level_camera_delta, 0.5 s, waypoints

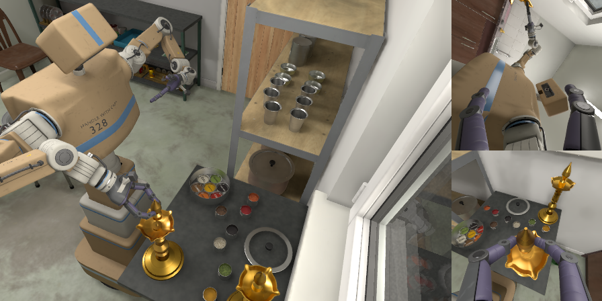R -166 763 504, 74 67 -4, -6 1 -100, 26, tips 0 -24 145, 0 19 145. L -229 712 1065, -42 -21 -88, 53 -85 -5, 126, tips 0 75 146, 0 -74 147. Base. Camera 1119, 5 70 71, 100 -7 0

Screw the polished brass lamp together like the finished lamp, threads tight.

R497508493500500500485t500522491i500467484 L500500501500500499500 B500500500
